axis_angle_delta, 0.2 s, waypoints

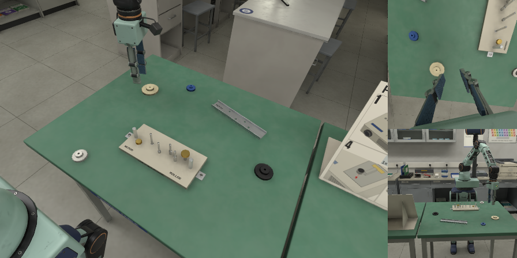R 557 172 131, 0 0 -100, -93 -38 0, 47. Base. Camera 109 -293 564, 58 31 -75, 52 -85 5

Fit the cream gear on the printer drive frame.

position: 2.4 0.9 -2.3; rotation: 0.04 -0.04 -1.00 9.0
